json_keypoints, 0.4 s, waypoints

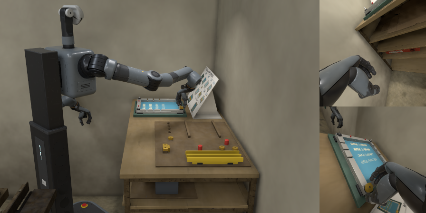R 682 -284 958, 0 0 -100, 27 96 0, 36, tips 17 20 124, 26 73 124, 6 72 125, -13 40 66. L 290 262 788, 1 0 -100, -100 0 -1, 30, tips 17 -24 124, 26 -70 125, 6 -70 125, -13 -41 66. Base. Camera -865 -1546 1597, 69 65 -31, 69 -72 1
{"right": {"points": [682.0, -284.2, 1077.9, 674.5, -311.2, 958.0, 689.3, -257.6, 957.9], "thumb": [16.6, 20.3, 123.5], "index": [25.9, 73.0, 124.3], "middle": [5.6, 71.9, 124.7], "ring": [-13.1, 40.0, 66.4]}, "left": {"points": [289.0, 261.6, 907.8, 264.8, 261.5, 787.6, 314.6, 261.5, 787.9], "thumb": [16.5, -23.7, 123.8], "index": [25.6, -70.1, 124.9], "middle": [5.6, -69.9, 124.9], "ring": [-13.1, -40.6, 66.5]}, "base": [0.0, 0.0, 0.000]}

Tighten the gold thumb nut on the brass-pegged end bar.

{"right": {"points": [682.1, -283.7, 1064.6, 676.3, -303.9, 944.6, 687.4, -263.8, 944.5], "thumb": [16.7, 27.6, 123.6], "index": [25.6, 66.0, 124.3], "middle": [5.6, 63.6, 124.7], "ring": [-13.3, 40.7, 66.2]}, "left": {"points": [289.3, 261.8, 907.6, 265.0, 261.6, 787.4, 315.0, 261.6, 787.7], "thumb": [16.6, -23.5, 123.8], "index": [25.5, -70.1, 124.9], "middle": [5.6, -69.8, 124.4], "ring": [-13.4, -40.7, 66.0]}}
